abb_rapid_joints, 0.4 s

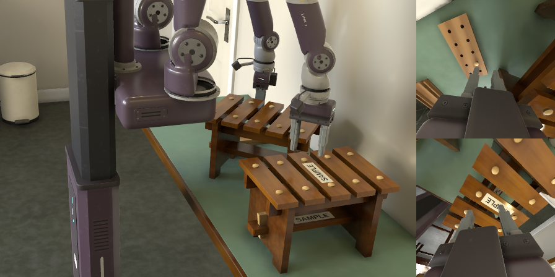R joints 23 -2 56 103 0 23 -69, 322 -299 253, 0 0 -100, 72 -70 0, 56. L joints 4 35 43 82 1 21 -35, 436 213 150, -1 0 -100, -51 -86 1, 30. Torso joints 843. Base. Camera -352 -1385 842, 33 85 -42, 94 -34 5
T_ROB_R: MoveAbsJ [23.0,-2.3,55.6,103.2,0.0,23.1,-68.7], vmax, fine, tool0;
T_ROB_R: g_MoveTo 56.4;
T_ROB_L: MoveAbsJ [3.9,34.9,42.7,82.4,0.5,20.8,-35.1], vmax, fine, tool0;
T_ROB_L: g_MoveTo 30.0;
Set_torso [843.0];
Set_base [0.0,0.0,0.0];

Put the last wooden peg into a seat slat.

T_ROB_R: MoveAbsJ [23.0,-2.3,55.7,103.3,0.0,23.0,-68.7], vmax, fine, tool0;
T_ROB_L: MoveAbsJ [9.0,46.3,44.8,75.6,-0.5,13.6,-47.6], vmax, fine, tool0;
Set_base [0.2,0.0,0.0];
